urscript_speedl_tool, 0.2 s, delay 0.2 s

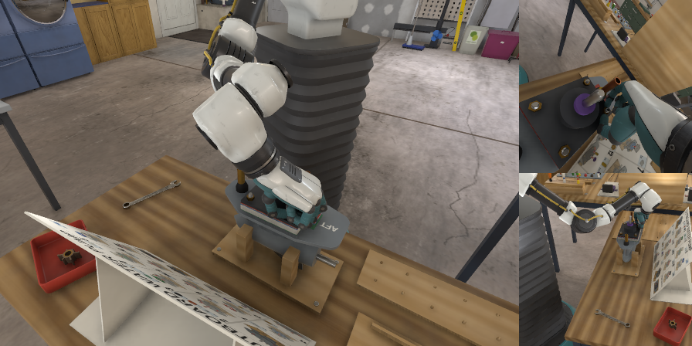R 62 373 350, -1 100 0, 99 1 -11, 6, tips 17 32 106, 20 62 107, 7 43 72, -9 40 63, -21 39 57. Base. Camera 562, 1 61 79, 100 -1 0

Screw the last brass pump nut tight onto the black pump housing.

speedl(in_tool([-0.002, 0.004, -0.003, 0.02, 0.00, -0.31]), a=5)
rq_move(249)
set_thumb([0.003, -0.001, 0.001])
set_index([-0.005, 0.003, 0.002])
set_middle([0.000, 0.000, 0.000])
set_ring([0.000, 0.000, 0.000])
set_little([0.000, 0.000, 0.000])
set_base([0.000, 0.000, 0.00])
